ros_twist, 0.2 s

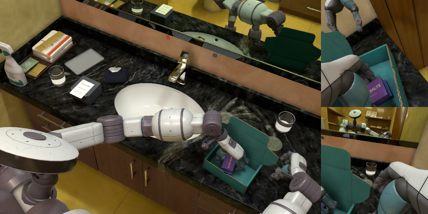R 939 -366 975, 6 45 -89, 97 20 16, 67, tips 21 14 153, 30 101 155, 6 102 154. L 859 -181 850, 0 1 -100, -47 88 1, 67, tips 21 -15 153, 30 -101 155, 6 -102 155. Base. Camera 50 -611 2242, 43 49 -76, 76 -65 2

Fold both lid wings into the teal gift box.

right_twist: {linear: {x: -0.012, y: 0.035, z: -0.001}, angular: {x: 0.00, y: 0.00, z: 0.04}}
right_gripper: {position: 0.066}
right_thumb: {thumb_x: 0.000, thumb_y: 0.000, thumb_z: 0.000}
right_index: {index_x: 0.000, index_y: 0.000, index_z: 0.000}
right_middle: {middle_x: 0.000, middle_y: 0.000, middle_z: 0.000}
left_twist: {linear: {x: 0.000, y: 0.000, z: -0.046}, angular: {x: 0.00, y: 0.00, z: 0.00}}
left_gripper: {position: 0.068}
left_thumb: {thumb_x: 0.000, thumb_y: 0.000, thumb_z: 0.000}
left_index: {index_x: 0.000, index_y: 0.000, index_z: 0.000}
left_middle: {middle_x: 0.000, middle_y: 0.000, middle_z: 0.000}
cmd_vel: {linear: {x: 0.000, y: 0.000}, angular: {z: 0.00}}
